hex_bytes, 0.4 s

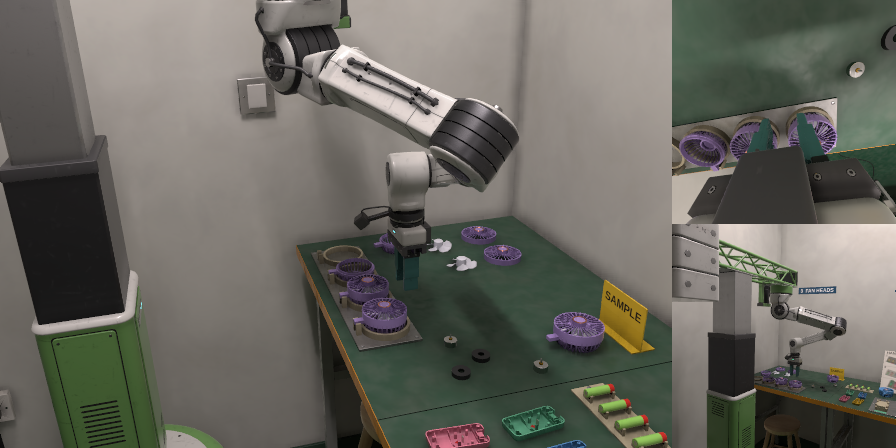R 117 588 1139, 0 100 0, 23 0 -97, 36. Base. Camera 672, -2 38 93, 100 4 0

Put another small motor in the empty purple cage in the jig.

963C3091C8008008009D7800800800
